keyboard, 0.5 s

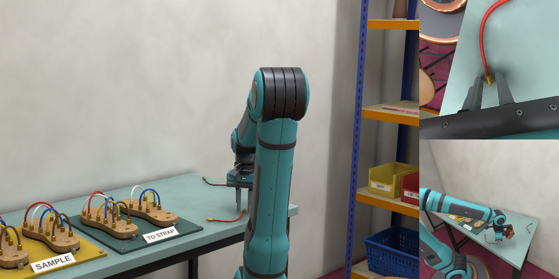R 118 609 1771, 0 100 0, -97 0 24, 24. Camera 627, 0 21 98, 100 -1 0

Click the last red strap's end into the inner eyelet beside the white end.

> d1 f1 x24
